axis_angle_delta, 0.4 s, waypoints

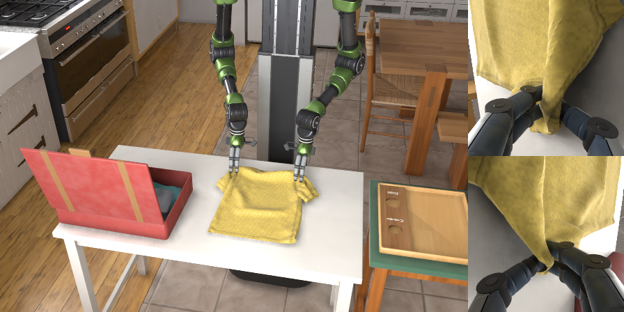R 354 -133 36, 70 6 -71, 71 6 70, 0, tips 0 -4 145, 12 3 146, -12 4 148. L 354 133 35, 70 -6 -72, -71 7 -70, 0, tips 0 6 145, 12 -2 147, -12 -2 147. Base. Camera 1978 277 1232, -80 -20 -56, -24 97 -1

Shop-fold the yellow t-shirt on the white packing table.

right position: -0.4 0.1 -0.3; rotation: 0.28 -0.68 0.68 0.7; thumb: 0.0 3.1 -2.1; index: 0.0 -2.4 -1.4; middle: 0.0 -2.8 -1.7
left position: -0.4 -0.1 -0.3; rotation: 0.14 0.99 -0.01 0.3; thumb: 0.0 -2.9 -2.0; index: 0.0 2.6 -1.6; middle: 0.0 2.6 -1.6
base: 0.0 0.0 0.0
